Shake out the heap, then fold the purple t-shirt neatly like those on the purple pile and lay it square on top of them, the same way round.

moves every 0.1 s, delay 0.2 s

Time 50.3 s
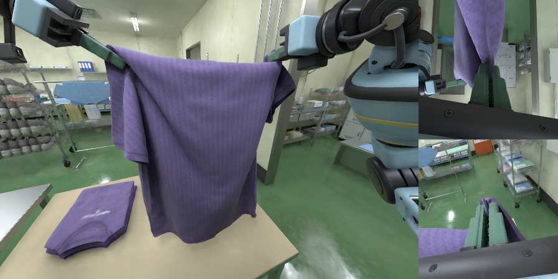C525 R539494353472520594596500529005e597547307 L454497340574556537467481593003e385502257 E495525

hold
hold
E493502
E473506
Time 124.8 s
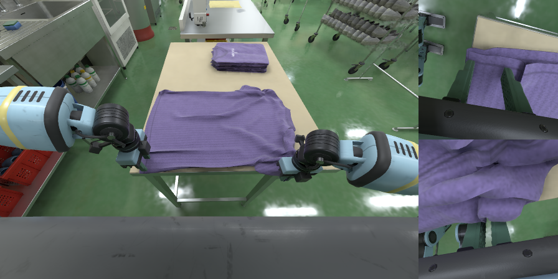C555 R571634298500600500600500503006e634565257 L442622309500600500498500600038e379534280 E500555

hold
hold
R500500501500500500490
hold
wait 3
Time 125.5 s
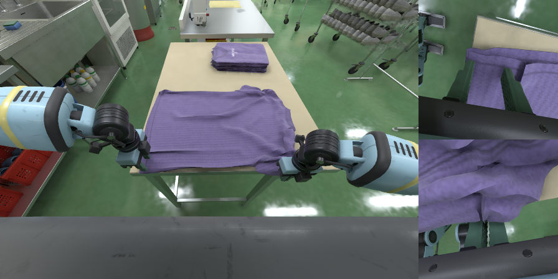C555 R571634298500600499600500503005e634565257 L442622309500600500498500600038e379534280 E500555

hold
L501502500
L501506500
L501508501
L501508501
L500505500
L500504500
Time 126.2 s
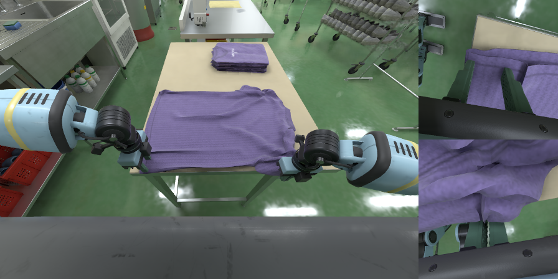C555 R571634298500600499600500503005e634565257 L443624309500600500497500600038e379535281 E500555

L500504500
L500503500
L500502500
hold
hold
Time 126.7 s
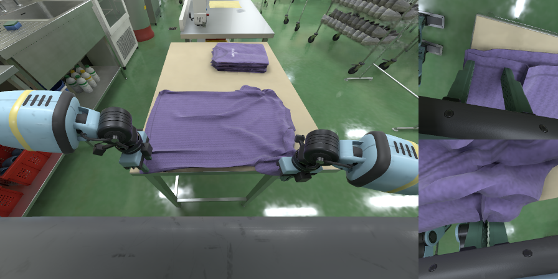C555 R571634298500600499600500503005e634565257 L443625309500600500497500600038e379535281 E500555

hold
L500502500500500500490
L500502500500500500490
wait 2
L500503499499501500490
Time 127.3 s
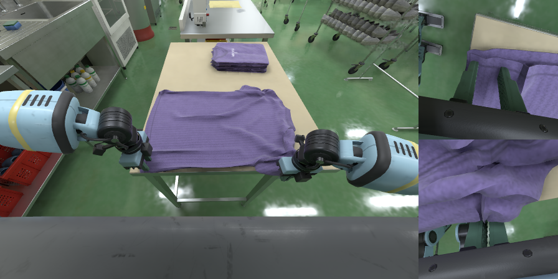C555 R571634298500600499600500503005e634565257 L443625309500600501497499600028e379535281 E500555

L500503499499501500490
L500502499499500500503
hold
L499503500500500500490
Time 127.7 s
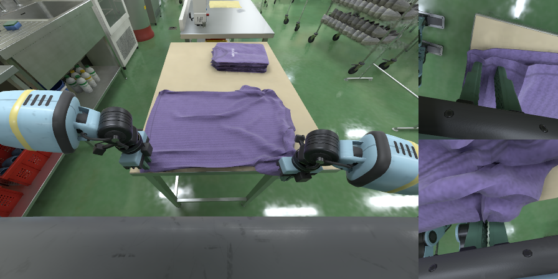C555 R571634298500600500600500503005e634565257 L443625309500600500498500600019e379535281 E500555

L499503500500500500490
hold
L500502499
L500502499500500500494
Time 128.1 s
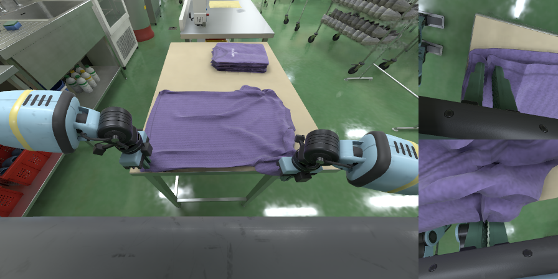C555 R571634298500600500600500503005e634565257 L443625309500600500498500600012e379535281 E500555

L500502499500500500494
L499503499499500500495
hold
hold
hold
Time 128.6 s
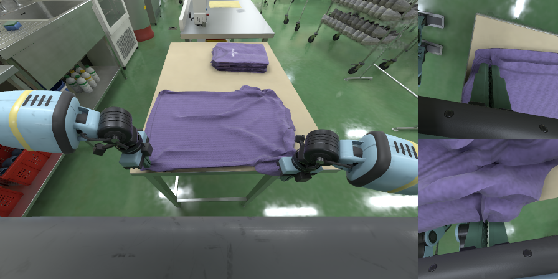C555 R571634298500600500600500503005e634565257 L443625309500600500498500600003e379536281 E500555

L499502499
hold
L499503500
hold
hold
hold
hold
hold
hold
L499502499
hold
L499503500
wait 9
L499502499
hold
L499503500
hold
hold
hold
hold
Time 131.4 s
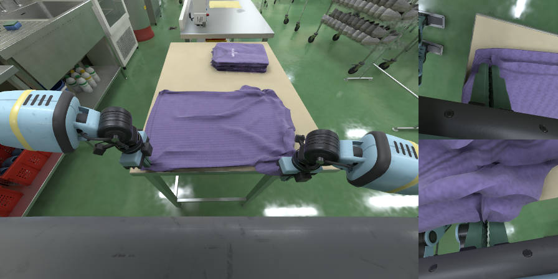C555 R571634298500600499600500503005e634565257 L443625309500600500498500600002e379536281 E500555

hold
hold
hold
hold
hold
L499502499
hold
L499503500
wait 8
L499502499
hold
hold
hold
R501494494 L499501499
R501489488 L499499498
R500487486 L499497496
R499488485 L500497496
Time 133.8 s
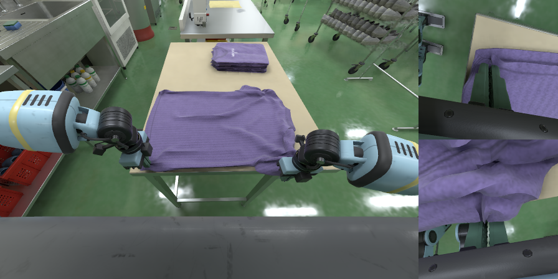C555 R571633297500600500600500503005e635564256 L443625309500600500498500600002e379536281 E500555

R498489484496500500500 L500497497
R496490484493500500500 L500497497
R496490484491500500500 L500498496
R496490483491500500500 L500498496
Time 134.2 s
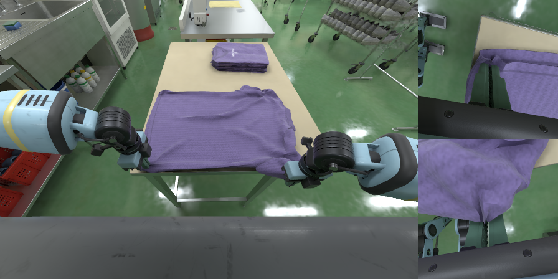C555 R570628290500600498600500503005e637562254 L443623308500600500498500600002e379535280 E500555

R495491483491500500500 L500498496
R494492483491500499500 L499499495
R494492483491500499500 L499500494
R494493484492500500500 L499500495
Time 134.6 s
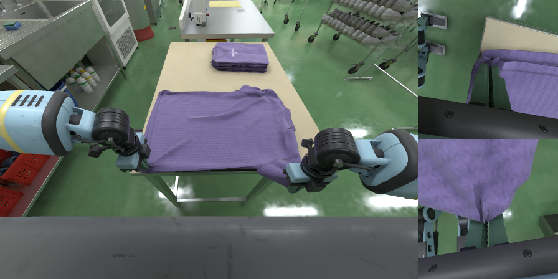C555 R568624283500599485600500502005e636561255 L443622306500600500498500600002e378535279 E500555

R496496490495500500500 L499499497
hold
hold
hold
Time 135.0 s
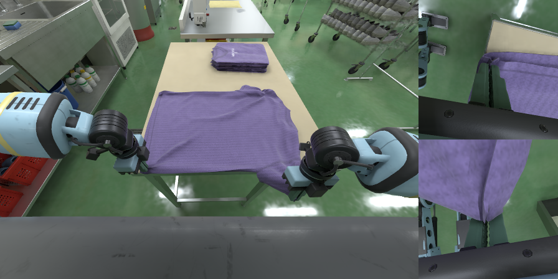C555 R566621277501597475600500502005e635562257 L442622304500600500498500600002e377535278 E500555

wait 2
R500487502501500500500 L500494500
R501475504e502488502 L500488501499500500500
R501470507501500500500e502485504 L500486503
R501472510501500500500 L500486505499500500500
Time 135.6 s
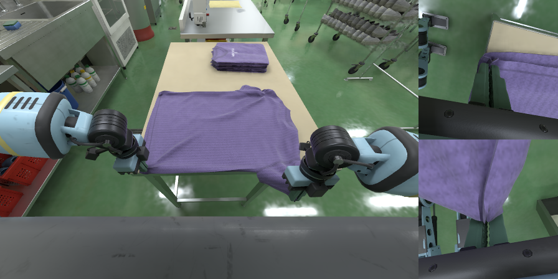C555 R566619277501597475600500502005e635561257 L442621304500600499498501600002e377534278 E500555

R501473512502500500500 L499486506498500500500
R501474513 L499487506
R500475516501500500500 L499488507499500500500
R500476519501500500500 L499488509499500500500
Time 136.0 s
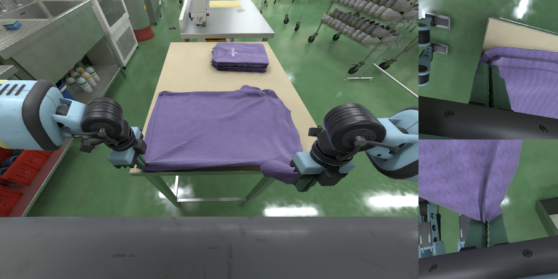C555 R566606281501597477600500502005e635556259 L442615306500600497498503600002e376532277 E500555

R501476523502500500500 L499488512498500500500e505493503
R501477527 L500489513e506492504
R500480530502500500500 L500490514499500500500
R499483530502500500500e491489515 L499492514498500500500
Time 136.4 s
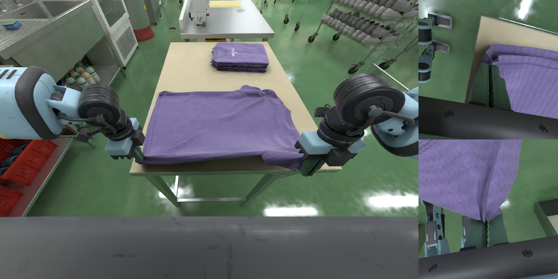C555 R567595290501598479600500502005e633553264 L442610310501600495497505600002e377529278 E500555

R500485531502500500500e491484514 L499492516
R500487532502500500500e490483514 L499493516499500500500
R500489534502500500500e488484515 L499494516498500500500
R499490536502500500500e488487515 L500495517
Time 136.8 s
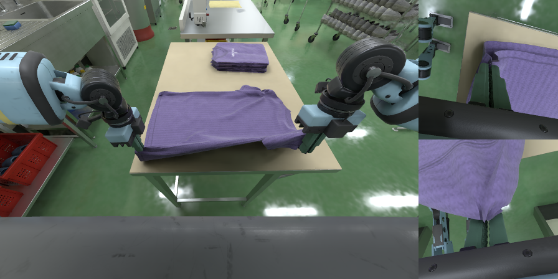C555 R567587303500598481600500502005e629548270 L442606316501600493498507600002e380527280 E500555

R499492537502500500500e485486516 L500496518499500500500
R499494535502500500500e486487514 L499497518499500500500
R500496523 L500498512
L500501503
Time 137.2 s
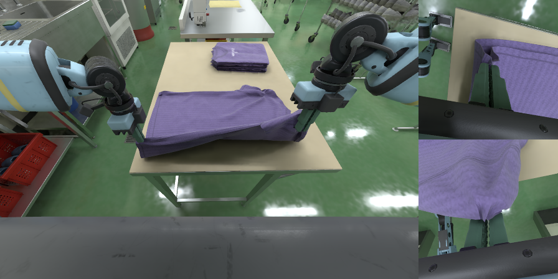C555 R567583318500599483600500502005e623542277 L441603323500600491497509600002e383527282 E500555

R500499500
hold
hold
hold
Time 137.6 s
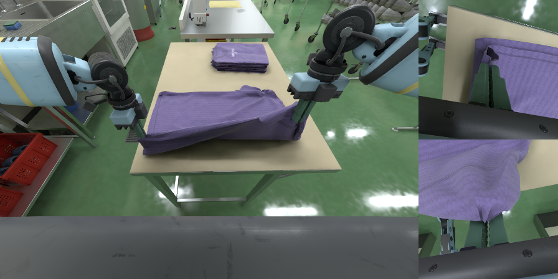C555 R567583324500599484600500502005e621540280 L441603327501600490498510600002e384527284 E500555

hold
L499500501
hold
hold
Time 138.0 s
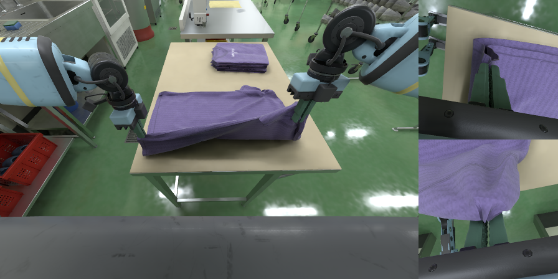C555 R566583324500599484600500502005e621540279 L441603326501600491498509600002e384527284 E500555

hold
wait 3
R500501517501500500500 L500501508499500500500
R499502533502500500500 L500501516498500500500
R499505539502500500500 L500502519498500501500
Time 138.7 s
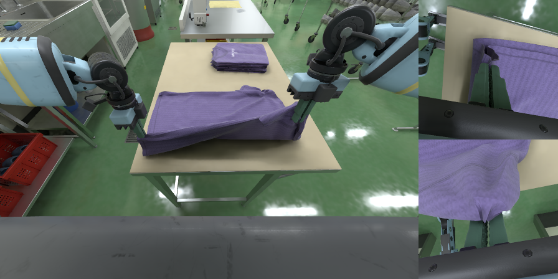C555 R567583325500599484600500502005e621540280 L441603327501600490498510600002e384527284 E500555

R499506537502500500500 L499502518498500501500
R499507534502500500500 L500502516498500500500
R499508533503500500500 L500503515
R498510533 L500504515499500500500
